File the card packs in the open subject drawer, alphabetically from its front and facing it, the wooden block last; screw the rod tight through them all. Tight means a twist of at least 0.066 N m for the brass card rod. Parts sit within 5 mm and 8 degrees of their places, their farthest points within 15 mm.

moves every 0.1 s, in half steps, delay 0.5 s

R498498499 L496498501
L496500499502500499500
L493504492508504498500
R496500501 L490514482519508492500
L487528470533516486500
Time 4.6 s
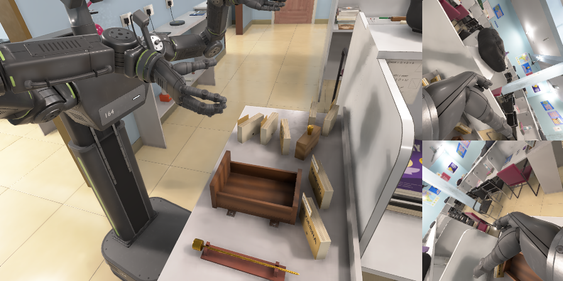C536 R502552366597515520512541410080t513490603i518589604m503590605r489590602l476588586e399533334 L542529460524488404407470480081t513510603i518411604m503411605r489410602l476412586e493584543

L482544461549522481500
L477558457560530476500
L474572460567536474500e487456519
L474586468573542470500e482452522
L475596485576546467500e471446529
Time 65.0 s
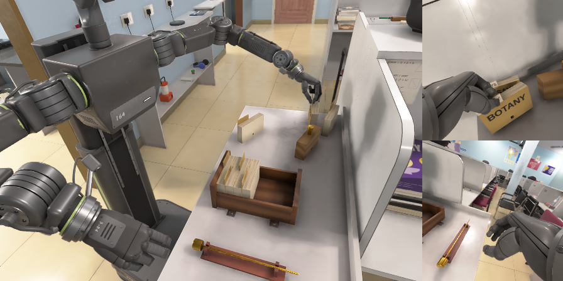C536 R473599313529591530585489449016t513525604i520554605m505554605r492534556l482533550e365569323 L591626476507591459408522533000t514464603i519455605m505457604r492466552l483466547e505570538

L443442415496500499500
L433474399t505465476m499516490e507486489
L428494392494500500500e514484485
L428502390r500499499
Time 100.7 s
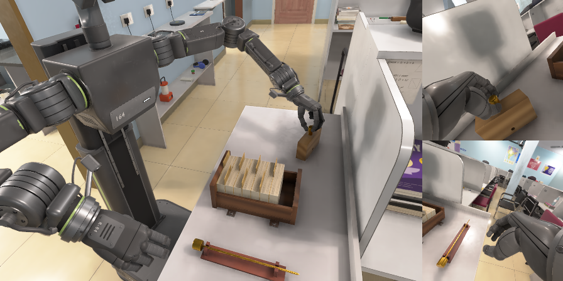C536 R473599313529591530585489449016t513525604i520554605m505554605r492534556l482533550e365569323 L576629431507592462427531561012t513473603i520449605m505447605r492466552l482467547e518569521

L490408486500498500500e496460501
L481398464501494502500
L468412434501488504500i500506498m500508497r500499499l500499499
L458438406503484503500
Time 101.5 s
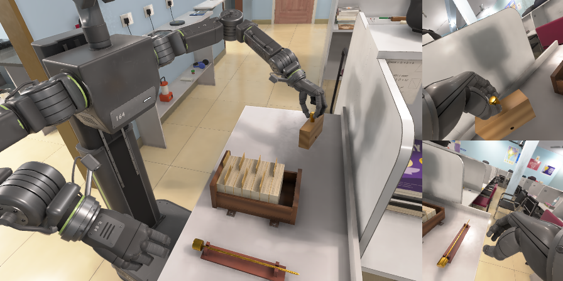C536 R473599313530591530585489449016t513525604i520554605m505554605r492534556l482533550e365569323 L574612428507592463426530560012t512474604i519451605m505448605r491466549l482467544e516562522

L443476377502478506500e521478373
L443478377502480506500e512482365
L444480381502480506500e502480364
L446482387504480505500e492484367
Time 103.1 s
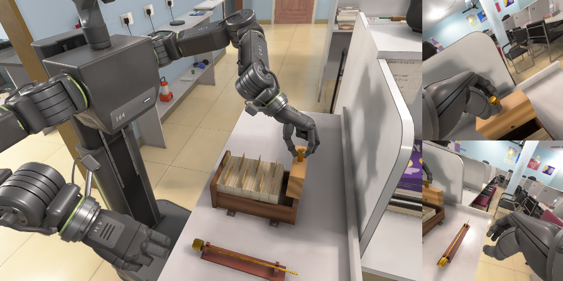C536 R473599313529591530585489449016t513525604i520554605m505554605r492534556l482533550e365569323 L549604371509595471407519533012t513474604i520451605m506448605r492465547l482465542e523554468

hold
hold
L497498503506496505500
L495500504509494510500
L492506502510494512500
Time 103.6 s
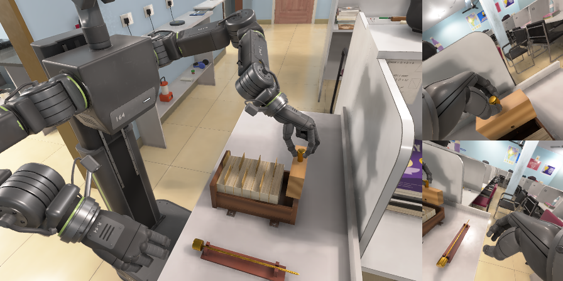C536 R473599313530591530585489449016t513525604i520554605m505554605r492534556l482533550e365569323 L549604371509595471407519533012t513474604i520451605m506448605r492465547l482465542e523554468

L491514505507496510500
L489516505
L488516508
L486514508t503484495r500499500
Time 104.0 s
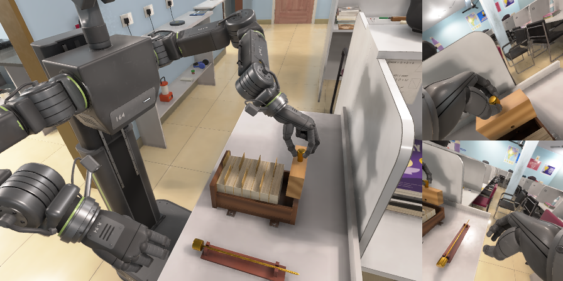C536 R473599313530591530585489449016t513525604i520554605m505554605r492534556l482533550e365569323 L549604372509595472407518532012t513474604i520451605m506448605r492465547l482465542e523554467

L486512508499500498500
L488510508496500495500
L490510509494500493500
L493508512489500491500
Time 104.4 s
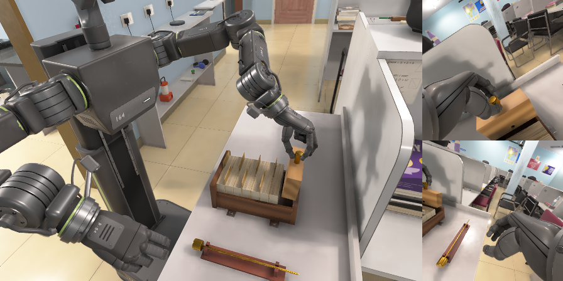C536 R473599313530591530585489449016t513525604i520554605m505554605r492534556l482533550e365569323 L547606372504597476405511530012t513474604i520451605m506448605r492465547l482465542e523554465

L492506515486500489500e505506517
L494506514485498492500e505506517
L493508512488500493500
L497512511
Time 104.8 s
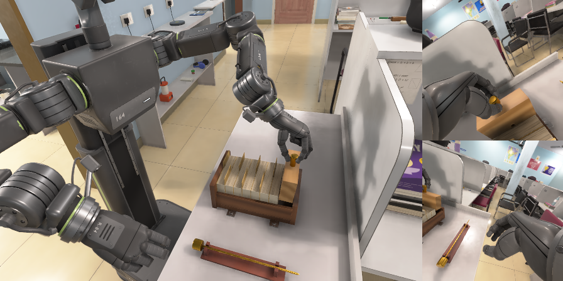C536 R473599313530591530585489449016t513525604i520554605m505554605r492534556l482533550e365569323 L545609373505597476406512530012t513474604i520451605m506448605r492464547l482465542e523555466

L499516511495500497500
L502512514
L503506516
L502504514502500499500
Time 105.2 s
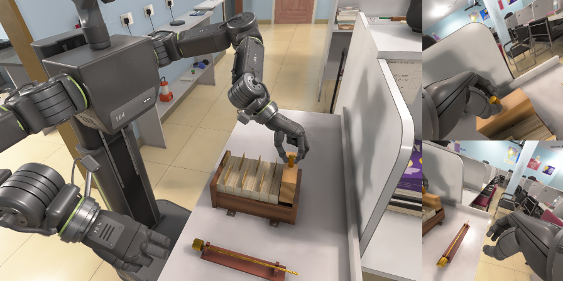C536 R473599313530591530585489449016t513525604i520554605m505554605r492534556l482533550e365569323 L544610374510595469406519529012t513474604i520451605m506448605r492464547l482465542e524556469

L500506508504500499500
L499508502506500498500
L497510497506500498500
L496510495506500498500
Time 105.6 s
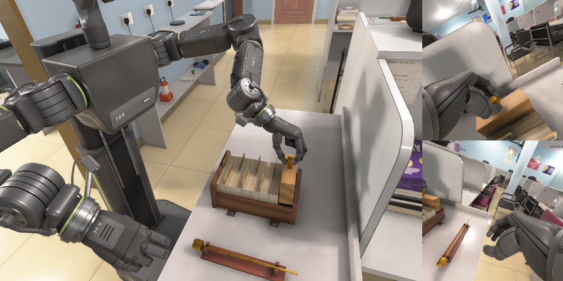C536 R473599313530591530585489449016t513525604i520554605m505554605r492534556l482533550e365569323 L544613375512593466407522528012t513474604i520451605m506448605r492464547l482465542e525558471

L496512493506500498500
L496512493508500498500
L495512491
L496508495503500497500
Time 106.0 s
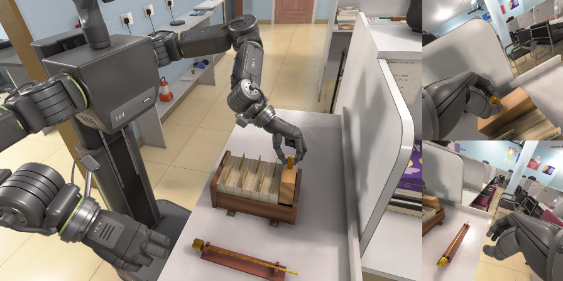C536 R473599313530591530585489449016t513525604i520554605m505554605r492534556l482533550e365569323 L545614377513594467407522529012t514474604i520451605m506448605r492464547l482465542e525559471

L497504497501500498500
Lt501484494i498506498m499508497
hold
hold
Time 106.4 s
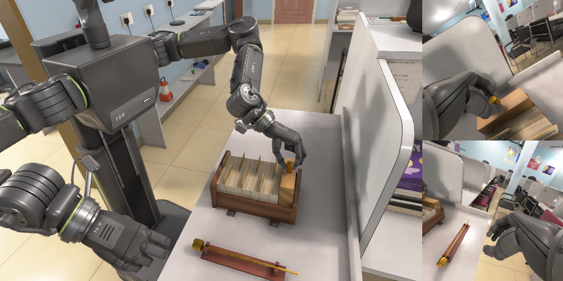C536 R473599313530591530585489449016t513525604i520554605m505554605r492534556l482533550e365569323 L544616375513595470407522529012t514474604i520451605m506448605r492464547l482465542e524560468

L501506502
L501514502
L502524501e499512490
L502528501t501488496i499505498m500506498e499512488
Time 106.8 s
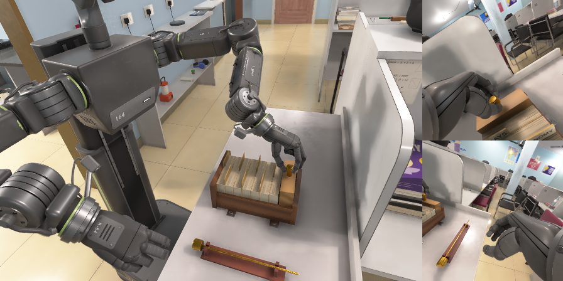C536 R473599313530591530585489449016t513525604i520554605m505554605r492534556l482533550e365569323 L544618374515595473407523530012t513474604i520451605m506448605r492464547l482465542e524560466

L501524502t500496499i500502499m500502499
L499518502t500501500i500499500m500499500
L499510502t500501500m500499500
Lt500501500i500498500m500498500
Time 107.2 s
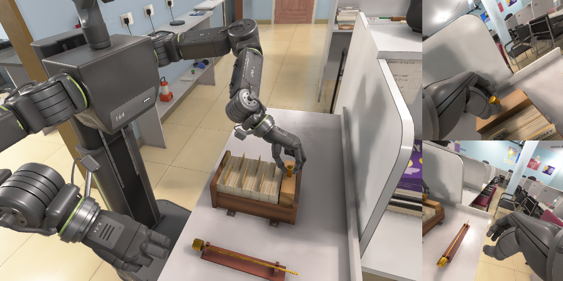C536 R473599313530591530585489449016t513525604i520554605m505554605r492534556l482533550e365569323 L544619374515595473407523530012t513473604i519450605m505448605r492464547l482465542e524561466

Lt500502500i500497500m500498500
Lt500505500i500493500m500495500r500501501l500501501
Lt500506500i500493500l501502502
Lt500503500r500501505l500501503
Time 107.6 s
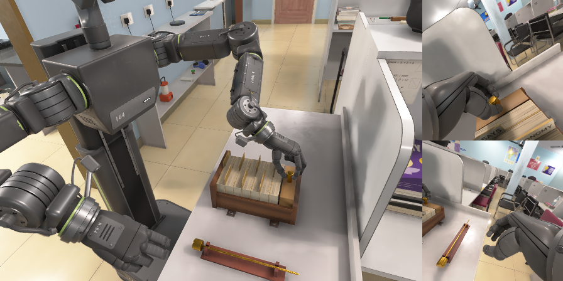C536 R473599313530591530585489449016t513525604i520554605m505554605r492534556l482533550e365569323 L545624374515595473407523530015t512475604i520450605m505447606r492464547l482465542e524563465

Lr500501504l500501503
R503500503498496501500t500493500i500507500m500507500 L499488502l500501505
R512504505491490498500t500488500i500512500m500512500 L499470502r500502503
R523510508484482494500 L503450512499504502500r500501503
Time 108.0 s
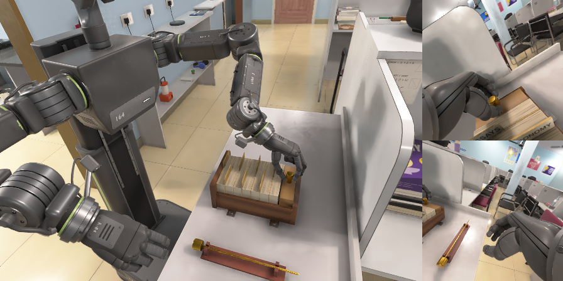C536 R473599313530591530585489449016t513525604i520554605m505554605r492534556l482533550e365569323 L545625374515595473407523530021t512478604i520446605m505444606r492464547l482465543e524564465

R536518510474472491500 L511432524497510505500r500500502
R548524513467462489500 L525448551493520512500l501500501e509472581
R556528513461456489500e551492483 L542488579489534520500r500499501e512498617
R560530513459454487500 L555528601487544527500e508516633
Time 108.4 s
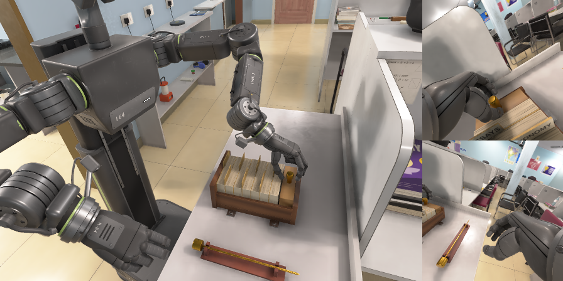C536 R473599313529591530585489449019t513523604i520555605m505555605r492534556l482533550e366569323 L545624374515595473407523530028t512481604i520441605m505441606r492466551l482467547e524563465

R562530513459454487500 L557548608485548527500e501522623
R560532513459452487500 L551548595486542523500
R558532512458452485500 L539536574487532519500
R557534510458452485500 L526522546491520511500
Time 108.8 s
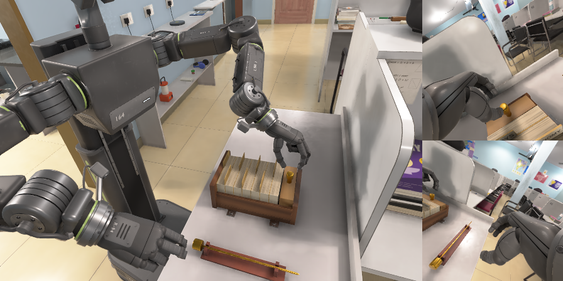C536 R478603314529593522591480464039t513513604i520565605m505565605r492534556l482533550e370569322 L546615377511595471408521534028t512481604i520441605m505441606r492467554l482468549e525559472

R557534510458452485500
R557534510459452487500
R557532510459452487500 L499500504
R557532510458452485500
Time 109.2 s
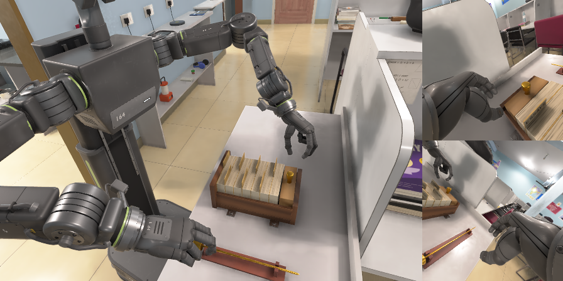C536 R489608315531595508595469497040t513513604i520566605m505565605r492534556l482533550e379568319 L555622393487593465418510556028t512481604i520441605m505441606r492466555l483468550e526561493

R558532512458452485500
R558534512458452485500
R557534510458452485500e574538511
R557534510458454485500e575536515
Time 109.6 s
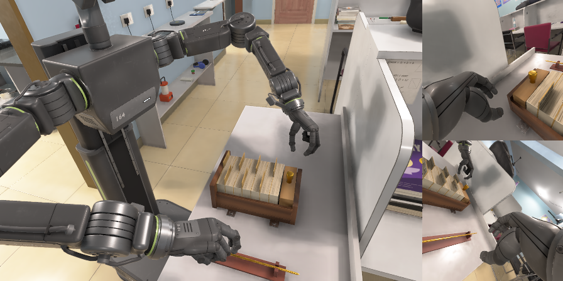C536 R500614316538592495588465533040t513513604i520566605m505565605r492534556l482533550e390571317 L558625399479590462423509563028t512481604i520441605m505441606r492466555l483468550e525562497

R557534510458454485500e577534519
R555534509458454485500e575530522
R552530508461456487500e574530526
R544526508466462489500e568526526
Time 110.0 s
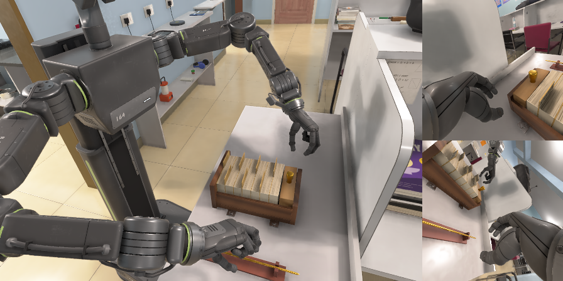C536 R510620317548586485571471564040t513513604i520566605m505565605r492534556l482533550e401578318 L558625399479590463423509563028t512481604i520441605m505441606r492466555l483468550e525562497

R533518507474472491500e552518522
R520512504484482494500
R509504503
R502500501496496499500
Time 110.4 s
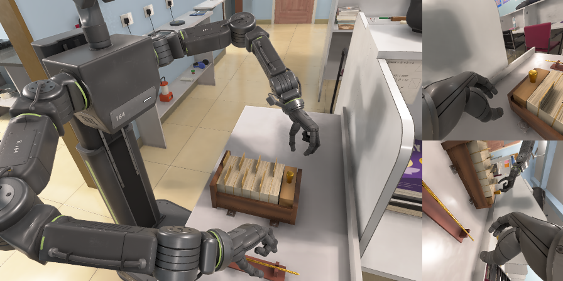C536 R520625318558579480551483584040t513513604i520566605m505565605r492534556l482533550e414583320 L558625399479590463423509563028t512481604i520441605m505441606r492466555l483468550e525562497

hold
hold
hold
hold
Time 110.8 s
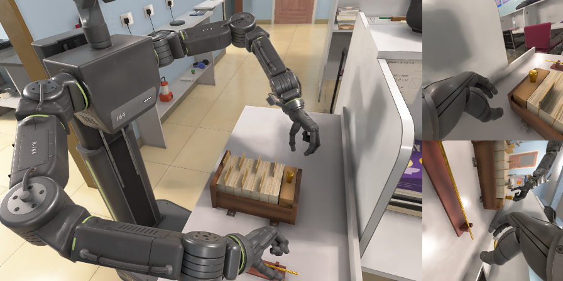C536 R528630319568571480530498595040t513513604i520566605m505565605r492534556l482533550e423587324 L558625399479590463423508563028t512481604i520441605m505441606r492466555l483468550e525562497

hold
R496498501 L496498499
hold
hold
R498498501
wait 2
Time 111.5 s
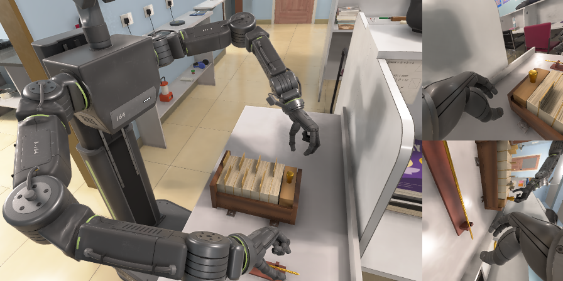C536 R529630319568570480528500596040t513513604i520566605m505565605r492534556l482533550e424587324 L558625399479590463423508563028t512481604i520441605m505441606r492466555l483468550e525562497

B499500500
B493499500
B481498500
L492496502 B467496500
B456495500
B447494500
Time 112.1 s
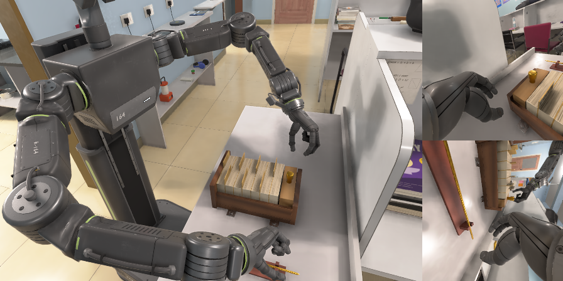C536 R529630319568570480528500596040t513513604i520566605m505565605r492534556l482533550e423587324 L558624399479590463423508563028t512481604i520441605m505441606r492466555l483468550e525562497

B441494499
B439493499
B441493500
B446493500
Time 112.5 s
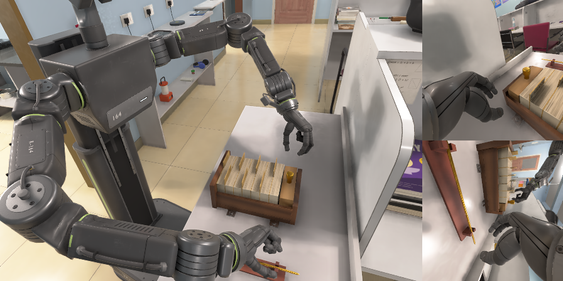C536 R523631322568571480528500596040t513513604i520566605m505565605r492534556l482533550e416587327 L552625401479590463423508563028t512481604i520441605m505441606r492466555l483468550e518562501

B453495500
B463496500
B475497500
B488498500
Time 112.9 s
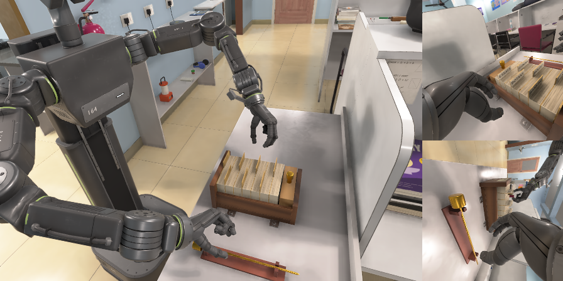C536 R502630331568570480528500596040t513513604i520566605m505565605r492534556l482533550e393587338 L531624411479590463423509563028t512481604i520441605m505441606r492466555l483468550e496562511

hold
hold
hold
hold
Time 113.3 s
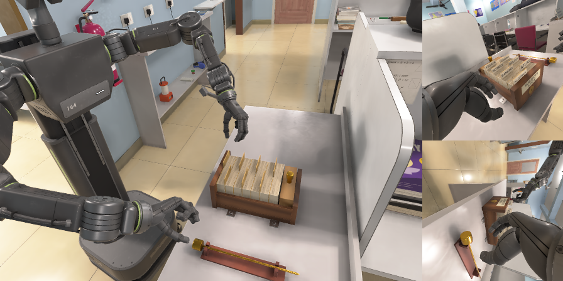C536 R479630341568570480528500596040t513513604i520566605m505565605r492534556l482533550e375587347 L509624421480590463423509563028t512481604i520441605m505441606r492466555l483468550e477562519

hold
hold
hold
hold
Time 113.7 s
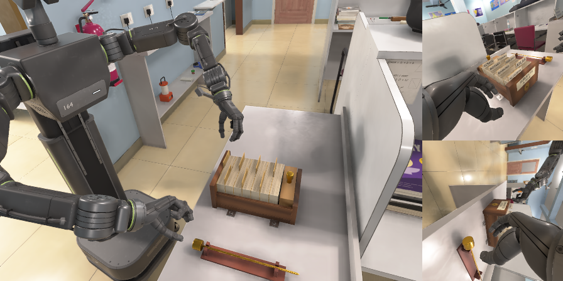C536 R477630342568571480528500596040t513513604i520566605m505565605r492534556l482533550e372587348 L507625422479590463423508563028t512481604i520441605m505441606r492466555l483468550e474562520

hold
hold
R502510499500502500500t500501500i500499500m500499500
R510524497t500505500i500498500m500498500r500500499
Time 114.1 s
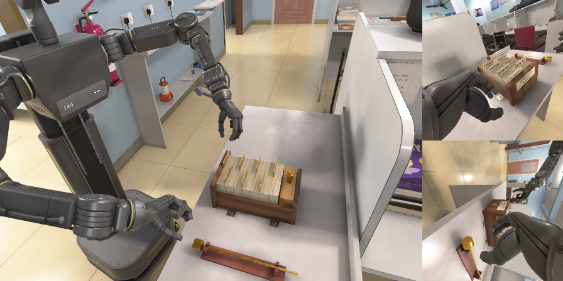C536 R477630342568570480528500596040t513513604i520566605m505565605r492534556l482533550e372587348 L506624422479590463423509563028t512481604i520441605m505441606r492466555l483468550e474562520

R518540497500504500500t500501500i500499500m500499500r499500500
R520546496500504500500t500505500i500497500m500497500r500500499
R518544497500504500500t500499500i500500501m501500500r500499500
R513534496m500501500
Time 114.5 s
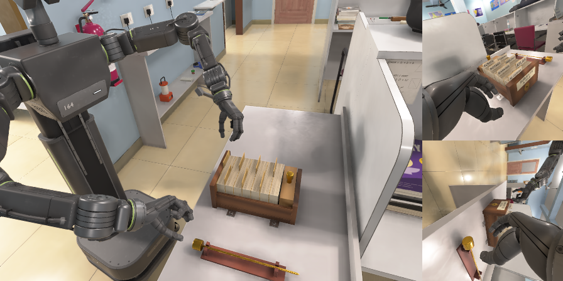C536 R477630342568570480528500596040t513513604i520566605m505565605r492534556l482533550e372587348 L506625422479590463423508563028t512481604i520441605m505441606r492466555l483468550e474562520

R510528497i500501500
R510524497
R508522498r500501500
R506520498498502501500
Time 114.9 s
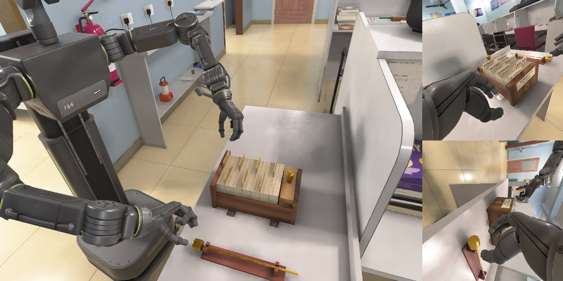C536 R480636341568571479530500595035t513516604i520564605m505564605r492534555l482533550e376590350 L507625422479590463423508563028t512481604i520441605m505441606r492466555l483468550e474562520

R502514501
hold
hold
Rt500502500i500497500m500497500
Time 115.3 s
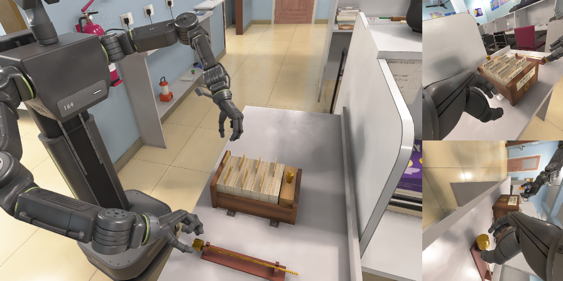C536 R482642340567571478531500595037t513515604i520564605m505564605r492533555l482533550e380593354 L506625422479590463423508563028t512481604i520441605m505441606r492466555l483468550e474562520

Rt500508500i500491500m500492500
Rt500504500i500496500m500496500
Rt500508499i499497499m500497499r500500499l500500499
Rt500500501i500497500m500498500r500499500l500499500
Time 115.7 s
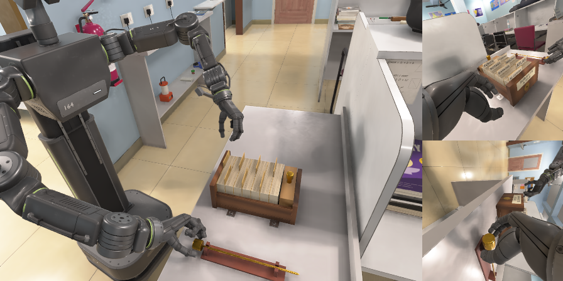C536 R483645340567571477532500595037t513515604i520564605m505565605r492534555l482533550e382595355 L507625422479590463423508563028t512481604i520441605m505441606r492466555l483468550e474562520

Rt500502500i500496500m500495500l500499500
Rt500497500i500496500r500500501
Rt500503500i500499500m500499500l500501500
Rt501514497i499495499m500496498r500501499l500501499
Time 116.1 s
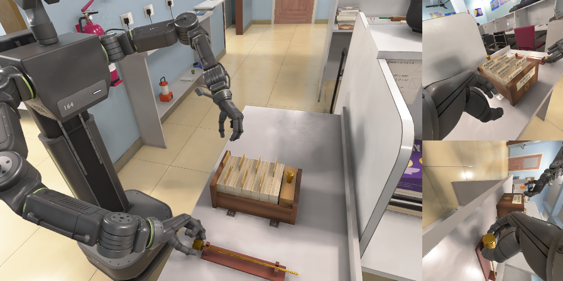C536 R483645340567571477532500595026t513520604i520558605m505559605r492534555l482533550e382595355 L507625422479590463423508563028t512481604i520441605m505441606r492466555l483468550e474562520

Rt502524493i498490497m500491496r500500497l501500498
Rt503526490i498487495m500488494l501500498
Rt502524491i498486495r500500498l501500498
Rt502525490i498485495m499487495r500500498l500500498
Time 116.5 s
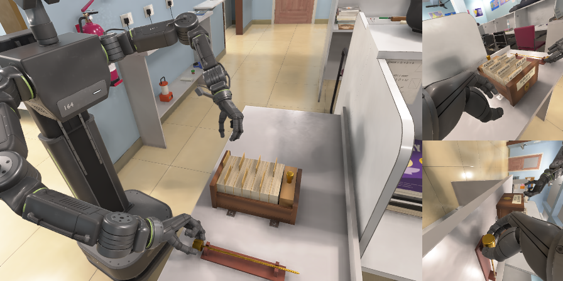C536 R483645340567571477532500595022t513520604i520556605m505556605r492533555l482532550e382595355 L506625422479590463423508563028t512481604i520441605m505441606r492466555l483468550e474562520

Rr500500498l500500498
Rr500500498l500500498
hold
Rr500500498l500500498
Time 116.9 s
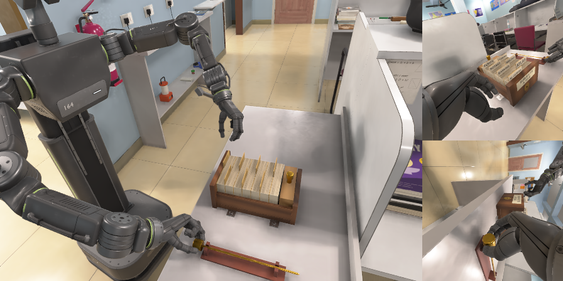C536 R483645340567571477532500595019t513524604i520555605m505556605r492534553l483533548e382595355 L506625422479590463423508563028t512481604i520441605m505441606r492466555l483468550e474562520

Rt502524491i499486495r500500498
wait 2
R496486501499500496500t502522492i498487496m500489496r499501499l500501499 L502508499
R492476502498500492500 L506518498
R488464503497500490500t502521492i498488496 L508526498
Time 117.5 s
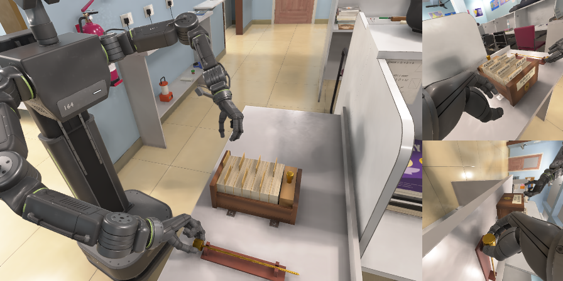C536 R483645340567571477532500595018t513524604i519555605m505555605r492534550l482533545e382595355 L507625422479590463423508563028t512481604i520441605m505441606r492466555l483468550e474562520

R487460506497500488500r500501499l500501500 L508526498
R485458506496500487500t502520493e468488478 L506518500
R482460510496500487500m499490496r500501499
R470466519t502521492r500501499
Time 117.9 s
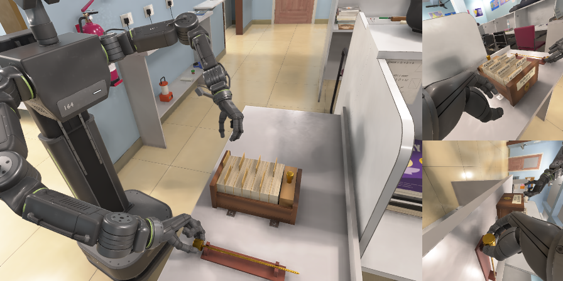C536 R483644340567570477532500595018t513524604i520555605m505555605r492534548l482533544e382595355 L507625422479590463423508563028t512481604i520441605m505441606r492466555l483468550e474562520

R455476532498500494500
R436488546
R421496557t502523492i498487496m500488495e419486472
R412500563t502524491e415480475
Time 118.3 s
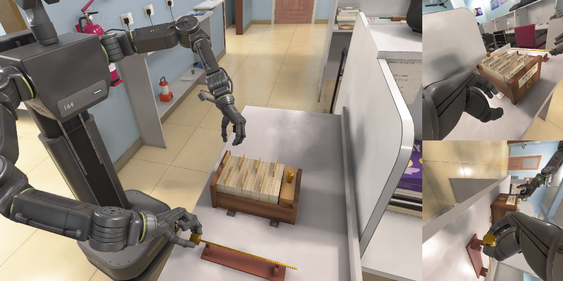C536 R482639340571566476532500595018t513524604i520555605m505555605r492535548l482534543e376593351 L508629421479590463423508563028t512481604i520441605m505441606r492466555l483468550e474564518

R411500566i498486496e421476480
R409500566e425474485
R410502568502500501500i498487495e428470488
R411502566t502523492
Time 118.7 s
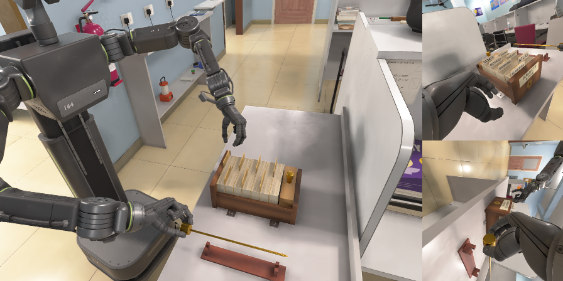C536 R475634345574562474532501595018t513524604i520555605m504555605r492536547l482535543e365591347 L509630421479590463423508563028t512481604i520441605m505441606r492466555l483468550e474565518

R412500568t502522493i498488496m500489496
R411500566t502522492
R412500568501500502500m500490496
R412502570t502522492i499488496
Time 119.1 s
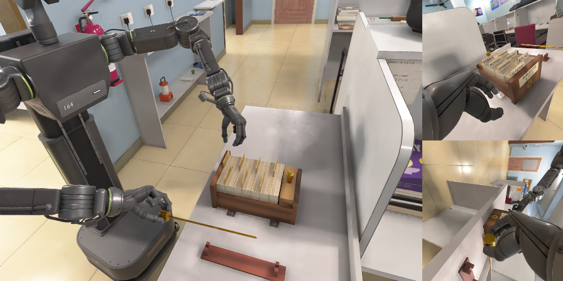C536 R461634356574562474533501595018t512524604i520555606m505555605r492536547l482535543e350587343 L509630421479590463423508563028t512481604i520441605m505441606r492466555l483468550e474565518

R418504574
R430508581501500502500
R448510586
R472512588501500502500t502521493
